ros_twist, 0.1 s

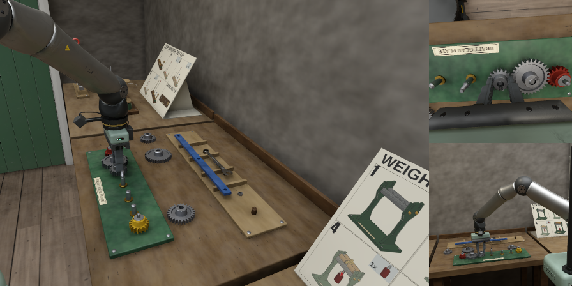R 373 518 44, 0 0 -100, -4 100 0, 27. Base. Camera 267 -260 496, 43 79 -44, 89 -44 7

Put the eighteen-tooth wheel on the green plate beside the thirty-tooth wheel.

twist: {linear: {x: 0.000, y: 0.000, z: -0.008}, angular: {x: 0.00, y: 0.00, z: 0.00}}
gripper: {position: 0.001}
cmd_vel: {linear: {x: 0.000, y: 0.000}, angular: {z: 0.00}}
